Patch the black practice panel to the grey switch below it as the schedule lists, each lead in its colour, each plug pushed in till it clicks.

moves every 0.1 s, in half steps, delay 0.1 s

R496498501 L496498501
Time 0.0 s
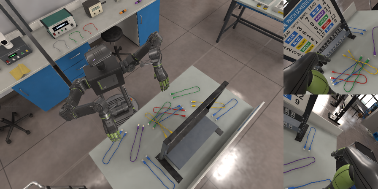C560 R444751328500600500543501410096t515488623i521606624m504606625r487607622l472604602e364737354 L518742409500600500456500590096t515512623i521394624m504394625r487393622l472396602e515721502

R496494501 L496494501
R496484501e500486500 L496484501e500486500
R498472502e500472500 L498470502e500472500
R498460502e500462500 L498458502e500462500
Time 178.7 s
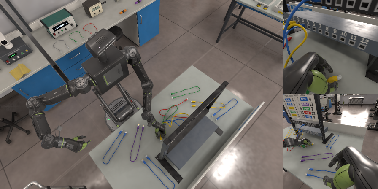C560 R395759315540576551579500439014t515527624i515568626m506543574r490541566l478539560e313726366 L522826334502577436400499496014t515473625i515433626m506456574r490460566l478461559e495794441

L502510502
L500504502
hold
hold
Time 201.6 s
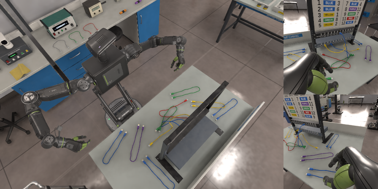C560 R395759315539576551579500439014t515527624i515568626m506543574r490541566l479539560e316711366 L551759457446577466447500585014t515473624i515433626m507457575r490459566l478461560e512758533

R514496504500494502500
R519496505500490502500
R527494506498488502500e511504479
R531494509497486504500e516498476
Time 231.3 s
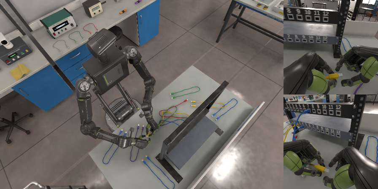C560 R493809329535576554584500446015t515526624i515568626m506544574r490540566l478539560e384781343 L498811336466577445416500554001t515466624i516445625m507455562r490458556l478458551e501795450

hold
R501494506500510502500
R500490510500518502500t500505500i500494500
R500490510498512500500
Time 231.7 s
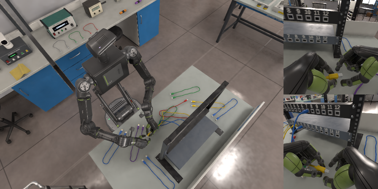C560 R493808330538576552580501440014t515526624i515568626m506544574r490540566l478539560e383781343 L498811336466577446416500554001t515466624i516445625m507455562r490458556l478458551e501795450

R499494506i500494500
Rt500504500i501494500
Rt500503500i501494500
Rt500504500i501494500
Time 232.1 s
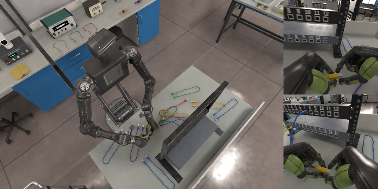C560 R493808330539577551579500439005t515532624i516559626m506544574r490540566l478539560e382782343 L498811336466577446416500554001t515466624i516445625m507455562r490458556l478458551e501795450

Rt500504500
Rt500504500
Ri500496499
Rt500506498i501491497m500500498r500501498l501501498
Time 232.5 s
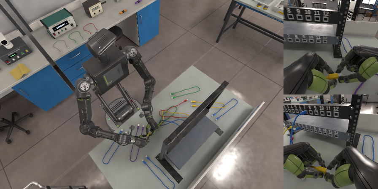C560 R493808330539577551579500439000t515535625i516556626m506544574r490540566l478539560e382782343 L498811336466577446416500554001t515466624i516444625m507455562r490458556l478458551e501795450

Rt500505498i501492497m500500497r500500497
Rt500505498i501493498m500500497l501500497
Rm500500497r500500497l500500498
Rt500506498i501493498m500500497r500500497l500500498
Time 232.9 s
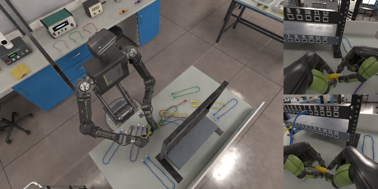C560 R493808330539577551579500439000t515535624i516555626m506544570r490540562l479539556e382782343 L498811336466577446416500554001t515466624i516445625m507455562r490458556l478458551e501795450

Rm500500497r500500497l500500498
Ri501494498m500500497r500501498l500501498
Rr500501498
Rt500505499l500501499 Lt502487496i502511496r500499500
Rr500501499 Lt501496499i501504499
Lt500501500i500499500r500501500
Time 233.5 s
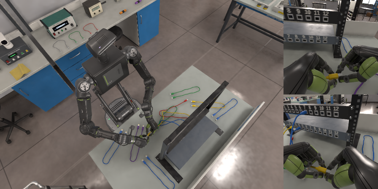C560 R493808330539577551579500439000t515535624i516554626m506544567r490541559l478541554e382782343 L498811336466577446416500554002t515466624i516444625m507455562r490457556l478458551e501795450

Ri501495499 Lt500503500i499497500r500501500
Rr500500501 Lt500505500i499495500
Rt500505499m500500501l500500501 Lt501508500i499489500m500501505r500501504l500502504
Rt500504499 Li499491500m500501504l500501503
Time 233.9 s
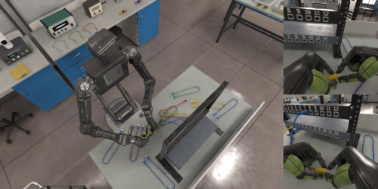C560 R493808330539577551579500439000t515535624i516554626m506544567r490541560l478541554e382782343 L498811336466577446416500553010t515472624i516439625m507455563r490459557l478459552e501795450

Lt500503500m500501508r500501507l501502506
Rt500504499i500496499 Lm500500505l500500503
Rt500503499i500497499m500500501r500500501l501499501 Lt500499500r500500504l500500503
Rt500502499i500498499m500500502r500499502 Lm499499503l500500502
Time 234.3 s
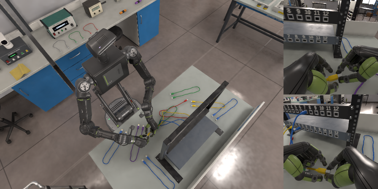C560 R493808330539577551579500439000t515535625i516555626m506544568r490541560l478541555e382782343 L498811336466577446416500554016t515475624i515432625m507456570r490460564l478460557e501795450

Rl501499502 Lr500500502
Rm500500502r500500502
Rt500503499m500500502 Lm500500502l500500501
Rt501506499i501495499m500500501
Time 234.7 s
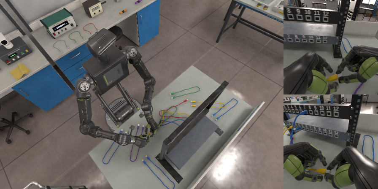C560 R493808330539577551579500439000t515534624i516555626m506544571r490541563l479539557e382782343 L498811336466577446416500554015t515474624i515432625m506456573r490460566l478460559e501795450

Rm500500499r500500499l500500499
Rm500500498 Lm500500501l501501501
R499498504493502491500t500504499i501495498r500500498 L502498502502502502500
R497498506485500480500 L502496502505502507500
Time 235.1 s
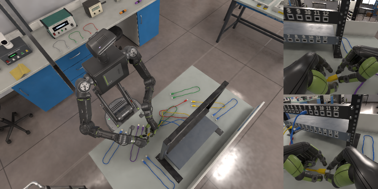C560 R493808330541577549579497439000t515535625i516554626m506544569r490541562l479540556e381782344 L498811336465577446416499554015t515474624i515432625m506456574r490460566l479461560e501794450

R495498505480500473500t500503499i500496499 L502496502507502509500
R497498506478500470500t500503499i500497499 L500494500507504509500
R497498506478500470500t500502499i500498499m500500501r499500501 L502496500507504509500
R497498506478500472500l500500501 L504496501507502509500
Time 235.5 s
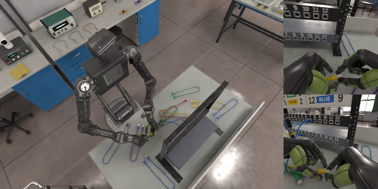C560 R493807330557573537576471441000t515534624i516555626m506544569r490541561l479539556e375787349 L498810336459577451417491556015t515474624i515432625m506456574r490460566l479461560e503793448

R497498506480500473500m500500502r500500502 L504496503507502509500
R499500508480498471500t501505499i501496499 L502496502507502509500
R499500508482498473500t501506499i501495499m500500499r501500500e482494497 L502496500505502509500
R497500506483500477500t501508498i501493498m500500497r500500498l500501498e489504506 L502496500505502507500
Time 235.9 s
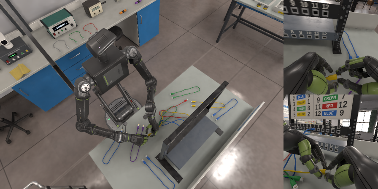C560 R493807331571565527568448448000t515535624i516555626m506544571r490541563l479539557e370787351 L498810336453576455419483556015t515474624i515432625m506456574r490460566l479461560e504791446

R499498504483500479500t501505499i501495499 L502496502505502507500
R501498506482500475500t501504499i501495498 L502496502505502509500
R499498506480500473500 L504496503505502509500
R495502505478500470500 L504496503507504509500
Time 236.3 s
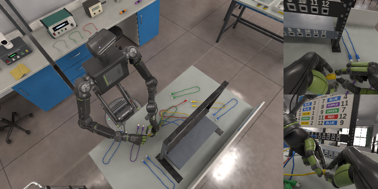C560 R493807331581555519557431455000t515535624i517555626m506544568r490541561l478540555e373799365 L498809336447574459421476556015t515474624i515432625m506456574r490460566l479461560e505790444

R497500504476500470500t500503499i500497499m500500501 L502496500507504509500
R497502504476500472500r500500501l501499501 L502496500507502509500
R499502504478500472500 L502496500507502509500
R499502504478500470500i500496499m500500501 L502496500507502509500
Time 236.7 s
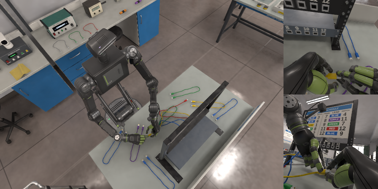C560 R493808331591539511541414468000t515535624i516555626m506544569r490541561l479540556e385806382 L499809336441573464424467557015t515474624i515432625m506456574r490460566l479461560e506787442

R499500504480500473500t501504499 L500496500505502507500
R500498502488500484500i501495499 L500498502503502505500
R500498502m500500499
Rt501503500i501496499
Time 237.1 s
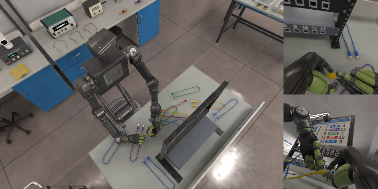C560 R493808331596528508529407477000t515535624i516555626m506544569r490541562l479539556e391806385 L499809336438571467427463557015t515474624i515432625m506456574r490460566l479461560e506786440

Rt501502500i500497499m500500501
Ri500498499r500500501l500500501
Rt501502499m500500502
Rm500500502r500500502
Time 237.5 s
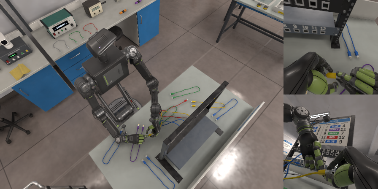C560 R493808331596528508529407477000t515535625i516555626m506544570r490541562l479539556e391806385 L499809336438571467427463557015t515474624i515432625m506456574r490460566l479461560e506786440

Rl500500501
hold
Rt501504499i501496499
Rt501505499i501495499m500500499r500500499l500500499
Rm500500498r500500498
